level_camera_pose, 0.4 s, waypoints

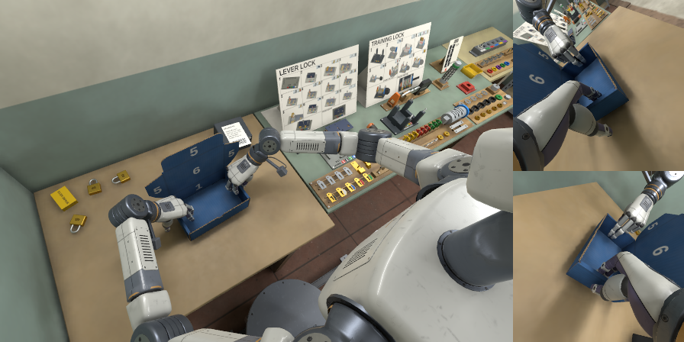R 45 891 479, -2 100 1, -82 -1 -58, 6, tips 16 40 125, 22 61 127, 3 61 127, -9 36 57, -19 30 65. L -149 890 339, 0 100 2, -82 1 -57, 66, tips 15 -9 127, 25 -92 128, 9 -89 131, -9 -38 61, -21 -38 56. Base. Camera 934, 10 84 53, 99 -12 0
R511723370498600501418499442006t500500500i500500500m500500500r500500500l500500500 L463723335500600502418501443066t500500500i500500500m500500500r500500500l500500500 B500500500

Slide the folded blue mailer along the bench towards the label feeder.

R511723370498600501418499442000t500505499i500496499m500497499r500500501l501500500 L463723335500600502418501443096t500521496i499486496m497482495r499498504l501500503
